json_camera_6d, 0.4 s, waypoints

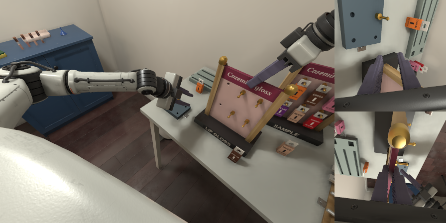R 268 -91 460, -30 37 88, -71 53 -46, 9. L 92 -52 650, 60 14 79, 30 -95 -6, 32. Base. Head 28 49. Camera 557, 0 -66 -75
{"right": {"position": [0.268, -0.091, 0.460], "rotation": [0.634, 0.766, -0.106, -0.714, 0.528, -0.460], "gripper": 0.009}, "left": {"position": [0.092, -0.052, 0.650], "rotation": [-0.741, -0.272, 0.614, 0.301, -0.952, -0.059], "gripper": 0.032}, "base": [0.000, 0.000, 0.000], "head": [0.488, 0.854]}

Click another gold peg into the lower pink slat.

{"right": {"position": [0.268, -0.091, 0.459], "rotation": [0.634, 0.766, -0.106, -0.714, 0.527, -0.460], "gripper": 0.000}, "left": {"position": [0.059, -0.080, 0.692], "rotation": [-0.871, -0.087, 0.484, 0.309, -0.862, 0.401], "gripper": 0.032}, "base": [0.000, 0.000, -0.001], "head": [0.488, 0.854]}
